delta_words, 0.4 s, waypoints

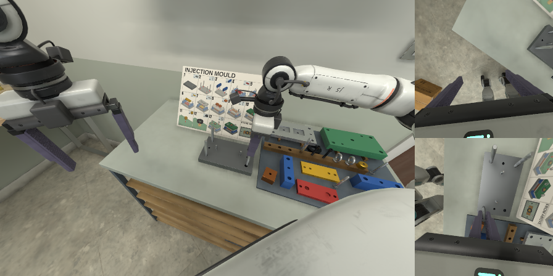R 154 372 313, 0 100 0, 31 0 95, 11. L -250 264 209, 0 100 0, 92 0 40, 128. Base. Camera 488, 0 70 71, 100 0 0

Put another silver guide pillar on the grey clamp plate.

R left 1 down 14 tipaway 0 close 11 B500500500
